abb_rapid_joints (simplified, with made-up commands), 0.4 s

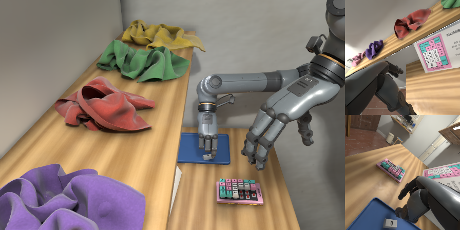R joints -11 50 14 95 87 -83 -75, 409 -472 62, 0 0 -100, 42 91 0, 10, tips 17 28 123, 25 65 125, 6 44 75, -13 40 66. L joints 89 52 -59 109 -112 93 -107, 501 -2 393, 0 0 -100, -100 0 0, 96, tips 17 13 122, 29 -106 123, 6 -107 125, -18 -107 121. Torso joints 727. Camera 826 399 715, -27 -84 -47, -95 32 -3
T_ROB_R: MoveAbsJ [-10.8,50.3,14.0,94.7,87.0,-82.9,-74.6], v10, fine, tool0;
T_ROB_R: g_MoveTo 10.0;
T_ROB_R: Set_thumb [16.9,27.5,123.3];
T_ROB_R: Set_index [25.1,64.5,124.9];
T_ROB_R: Set_middle [5.6,43.6,74.7];
T_ROB_R: Set_ring [-13.1,40.1,66.5];
T_ROB_L: MoveAbsJ [88.8,51.9,-58.6,108.7,-112.3,92.7,-107.3], v10, fine, tool0;
T_ROB_L: g_MoveTo 96.0;
T_ROB_L: Set_thumb [16.8,12.6,122.0];
T_ROB_L: Set_index [29.1,-106.0,123.5];
T_ROB_L: Set_middle [5.6,-106.9,124.6];
T_ROB_L: Set_ring [-18.0,-107.0,121.0];
Set_torso [727.3];

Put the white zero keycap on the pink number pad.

T_ROB_R: MoveAbsJ [-3.8,52.5,11.4,80.5,88.7,-87.3,-86.6], v150, fine, tool0;
T_ROB_R: g_MoveTo 10.1;
T_ROB_R: Set_thumb [16.2,27.0,124.2];
T_ROB_R: Set_index [24.8,65.1,125.1];
T_ROB_R: Set_middle [5.6,43.6,74.3];
T_ROB_R: Set_ring [-13.1,40.2,66.4];
T_ROB_L: MoveAbsJ [88.7,52.1,-58.6,108.8,-112.2,92.7,-107.3], v10, fine, tool0;
